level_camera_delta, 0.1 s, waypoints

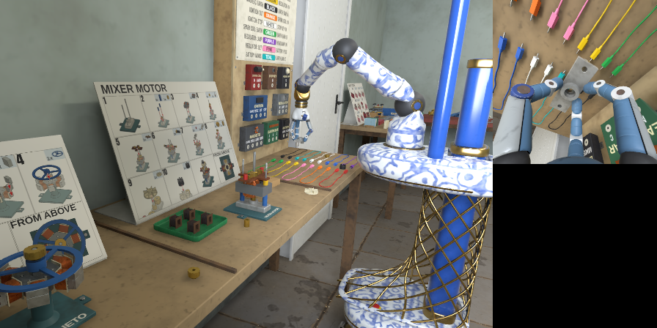R 263 293 1696, 0 100 2, -90 -1 43, 32, tips 0 -29 146, 16 14 144, -17 14 144. Base. Camera 412, 1 25 97, 100 -3 0

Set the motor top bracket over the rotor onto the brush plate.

R472476402499465499486t500513495i495493497m505493497 B500499500
